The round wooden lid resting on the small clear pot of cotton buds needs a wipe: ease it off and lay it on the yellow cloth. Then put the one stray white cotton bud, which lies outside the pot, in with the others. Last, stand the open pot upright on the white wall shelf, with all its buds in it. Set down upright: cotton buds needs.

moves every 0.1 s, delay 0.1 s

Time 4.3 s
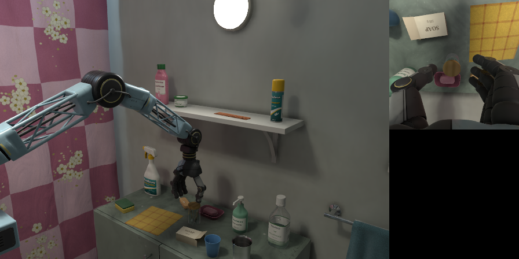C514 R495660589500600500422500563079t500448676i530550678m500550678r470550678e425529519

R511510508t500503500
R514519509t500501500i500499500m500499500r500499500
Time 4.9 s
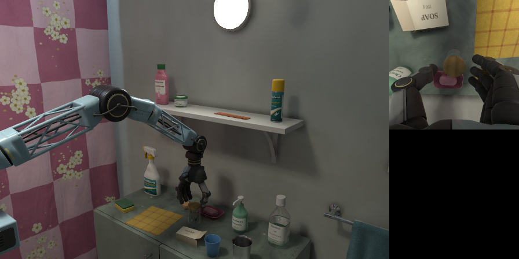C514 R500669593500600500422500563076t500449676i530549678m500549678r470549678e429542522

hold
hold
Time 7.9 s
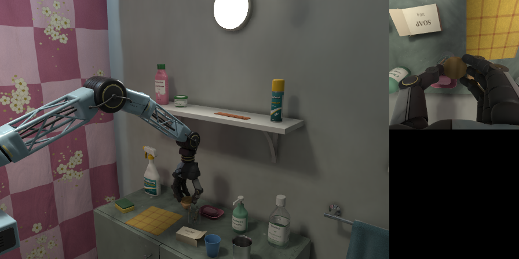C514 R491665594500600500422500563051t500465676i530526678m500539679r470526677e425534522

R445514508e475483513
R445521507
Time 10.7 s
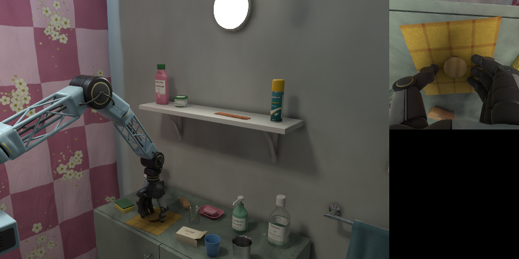C514 R453689599500600500422500563075t500452676i530546678m500550678r470546678e409534535

R504473504m500497500
R505473506
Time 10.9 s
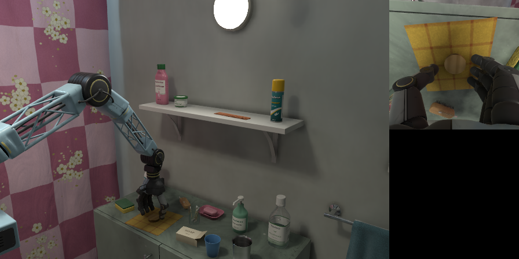C514 R453683600500600500422500563073t500451676i530547678m500548678r470546678e408530534

R505478506
R504487505
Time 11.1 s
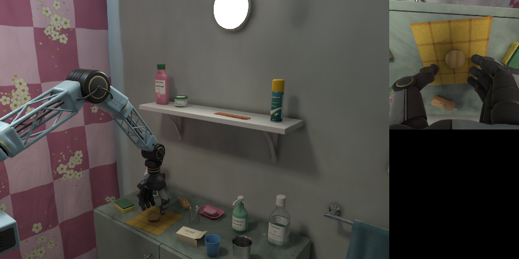C514 R454678602500600500422500563072t500451676i530546678m500547678r470546678e408528533

R502495502
hold
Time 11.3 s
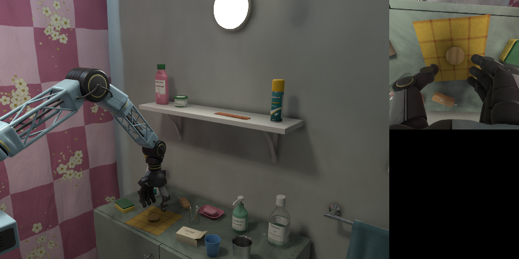C514 R455677602500600500422500563072t500451676i530546678m500547678r470546678e408528533

hold
hold
R500500500t500497501i500504501m500502501r500505501
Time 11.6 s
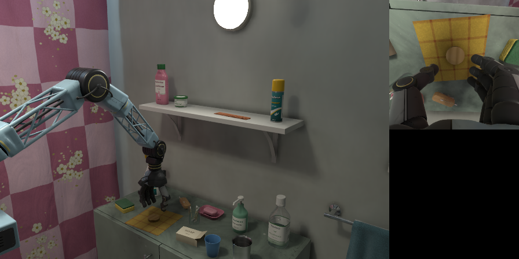C514 R455677602500600500422500563072t500451676i530546678m500547678r470546678e408528533

Rt500487504i500518501m500512503r500519501
Rt500471504i500550495m500526503r500550496
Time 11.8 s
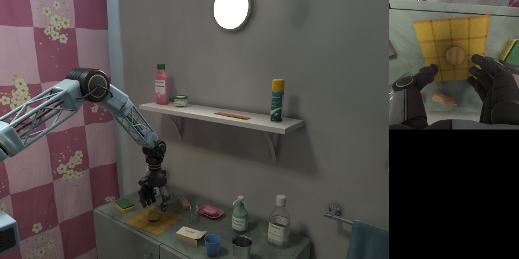C514 R455677602500600500422500563075t500450677i530549679m500548679r470549679e408528533

Rt500461499i500563485m500532500r500563485
Rt500469496i500550483m500531497r500550482
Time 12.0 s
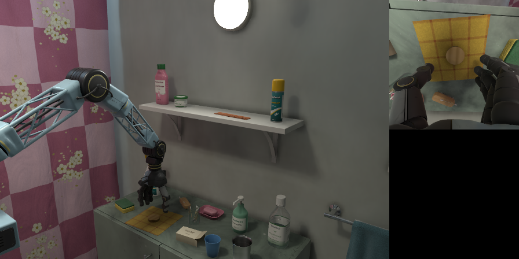C514 R455677602500600500422500563109t500433680i530580679m500565682r470580679e408528533

Rt500482496i500526487r500530484
Rt500491497i500512492r500515489
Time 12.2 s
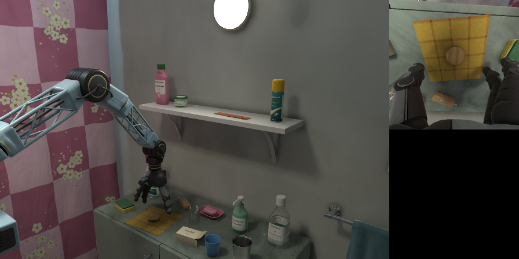C514 R455677602500600500422500563149t500413678i530613666m500585680r470613666e408528533

Rt500496499i500509492
Ri500507494r500504496
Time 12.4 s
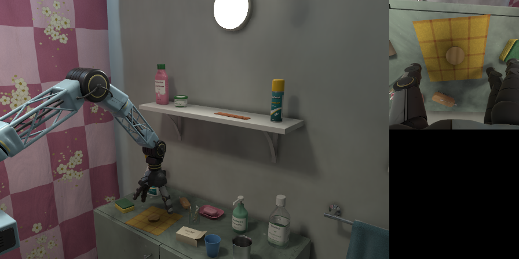C514 R455677602500600500422500563152t500408676i530619662m500590678r470622659e408528533

R501500501500499500500t500503500m500497500
R503499502500496500500t500507500m500494500
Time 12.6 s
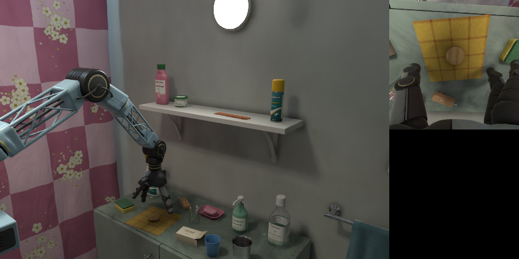C514 R455677602500600500422500563152t500407676i530624657m500590678r470624657e408528533

R506499504500493499500t500509500m500491500r500501500
R509498506500490498500t500510499m500490499e499504503
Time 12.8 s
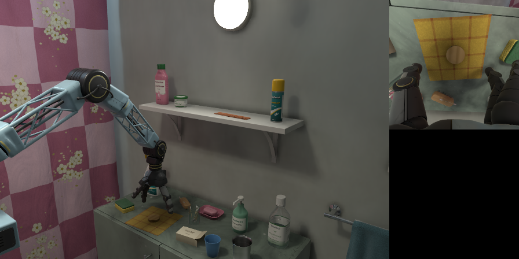C514 R456677603500600500420500560149t500413677i530625656m500585679r470624657e408528533

R511498508500488497500t500509499m500490499
R512498510500487497500t500508499m500490499
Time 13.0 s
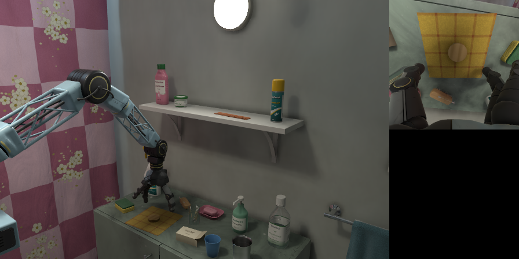C514 R457677604502600500416502554136t500419676i530625656m500578678r470626656e409529533

R514498510500486497500t500507500m500490500
R514499509500486497500t500507500m500489500
